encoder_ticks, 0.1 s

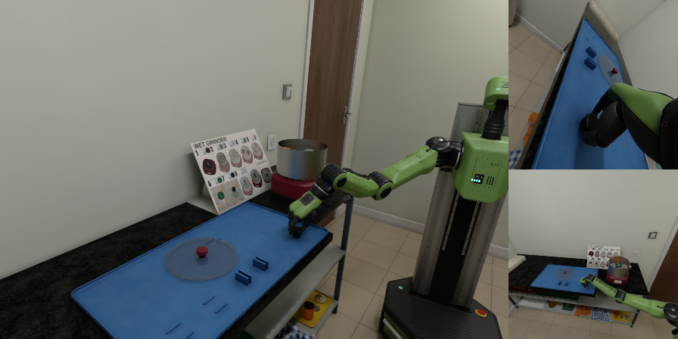R joints 62 34 50 -79 -1, 643 -565 37, -14 -23 -96, 86 -51 0, 20, tips 15 21 124, 15 70 125, 6 44 64, -10 41 57. Torso joints 518. Base. Camera 1536 -275 569, -84 -44 -33, -47 88 3
2752,2440,2612,1151,2042,20,15,21,124,15,70,125,6,44,64,-10,41,57,518,0,0,2048

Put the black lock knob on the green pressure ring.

2769,2444,2638,1116,2019,6,16,33,121,17,58,122,6,44,63,-10,41,57,519,0,0,2048
